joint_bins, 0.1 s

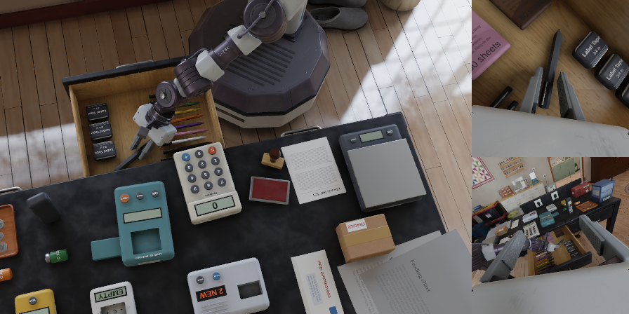R joints -16 66 41 144 -43 -12 -79, 473 -286 429, 87 46 -16, 45 -89 -7, 104. L joints 64 -10 -93 25 -27 -18 -88, 725 -80 9, 59 -22 -78, -35 -94 0, 28. Torso joints 608. Camera 1190 349 1537, -35 -11 -93, -44 90 6

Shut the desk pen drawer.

128 128 128 128 128 128 128 255 129 130 128 133 127 125 130 68 128
